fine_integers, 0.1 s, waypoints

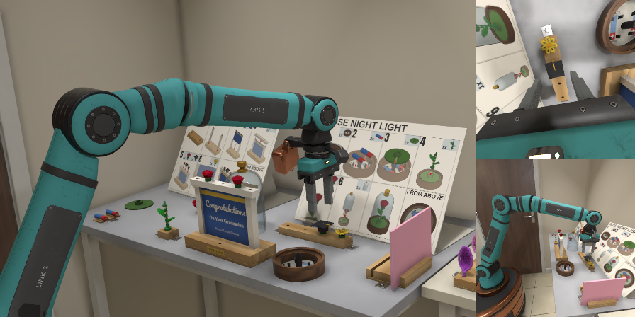R 877 -151 99, 0 0 -100, -100 -5 0, 56. Camera -245 -1061 595, 67 70 -25, 71 -70 -9
87677,-15133,9864,-22705,21705,24,5604

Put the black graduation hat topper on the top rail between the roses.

87715,-15116,7256,-22701,21711,34,5604
